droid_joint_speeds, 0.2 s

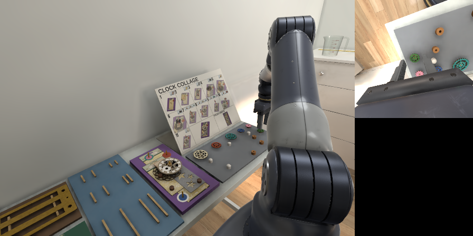R joints 56 62 56 0 62 -56, 389 -490 54, -1 0 -100, -1 100 0, 46. Torso joints 513. Base. Camera -15 310 537, 71 -54 -46, -63 -77 -7

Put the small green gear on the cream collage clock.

[0.01, 0.01, -0.02, 0.00, 0.01, -0.01, 0.58, 0.000, 0.000, 0.000, 0.00]
